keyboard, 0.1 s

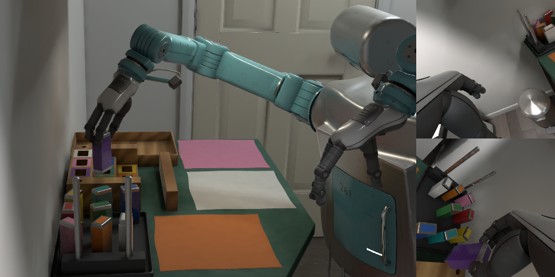R -206 428 1247, -31 94 15, -42 0 -91, 33, tips 16 23 124, 21 71 125, 4 71 125. L 230 373 882, 0 100 0, 88 0 47, 96, tips 15 12 123, 21 -106 124, 4 -106 125. Base. Camera 1416, 1 32 95, 100 -4 0

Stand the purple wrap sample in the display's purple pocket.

R> a5 w6 q3 x15
